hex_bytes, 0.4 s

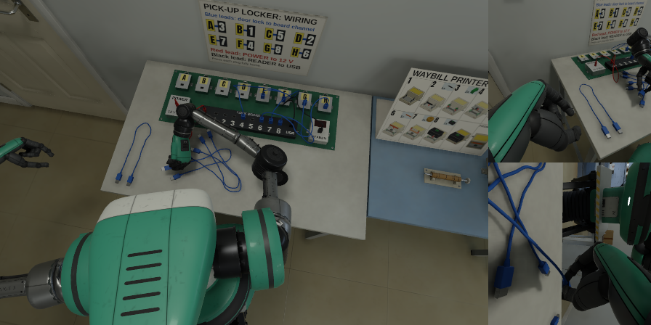R -265 990 323, -63 73 -27, 40 1 -92, 0, tips 11 37 123, 17 57 124, 7 45 63, -10 43 56, -22 42 51. L -633 846 297, 60 80 -11, -25 5 -97, 9, tips 15 -29 124, 15 -64 126, 7 -43 74, -10 -40 66, -21 -39 59. Base. Camera 1061, 0 95 32, 100 0 0

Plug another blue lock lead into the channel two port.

3006B76E98C38E46CEFFF7FC7F38097FB80C805800800800800800800800800800800800800800800800E6E800800800800800800800800800800800800800800800800800800
